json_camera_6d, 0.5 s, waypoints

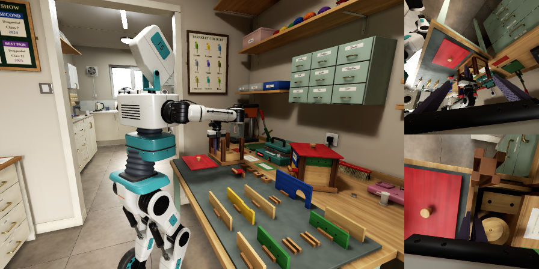R 104 131 1315, 0 98 20, 94 -7 33, 8. L -131 -139 1419, 67 73 -16, 42 -18 89, 128. Base. Camera 1240, 0 -98 -20
{"right": {"position": [0.104, 0.131, 1.315], "rotation": [-0.338, -0.187, 0.923, 0.941, -0.072, 0.330], "gripper": 0.008}, "left": {"position": [-0.131, -0.139, 1.419], "rotation": [-0.619, 0.662, 0.422, 0.417, -0.179, 0.891], "gripper": 0.128}, "base": [0.000, 0.000, 0.000]}

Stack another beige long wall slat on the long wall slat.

{"right": {"position": [0.104, 0.127, 1.314], "rotation": [-0.338, -0.187, 0.922, 0.941, -0.072, 0.330], "gripper": 0.022}, "left": {"position": [-0.131, -0.139, 1.419], "rotation": [-0.619, 0.662, 0.423, 0.417, -0.179, 0.891], "gripper": 0.128}, "base": [0.000, 0.000, 0.000]}
